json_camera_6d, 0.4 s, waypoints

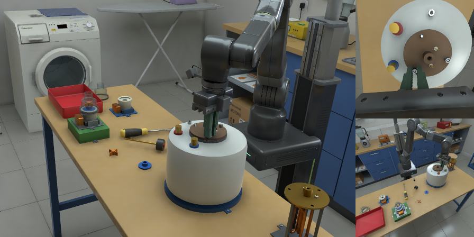R 88 36 1094, -5 91 42, 69 -27 67, 9. Camera 698, 5 -91 -42
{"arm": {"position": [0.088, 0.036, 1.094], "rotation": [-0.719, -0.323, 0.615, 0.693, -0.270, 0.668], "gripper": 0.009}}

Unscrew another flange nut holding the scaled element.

{"arm": {"position": [0.088, 0.037, 1.095], "rotation": [-0.984, 0.024, -0.175, -0.168, -0.423, 0.890], "gripper": 0.000}}
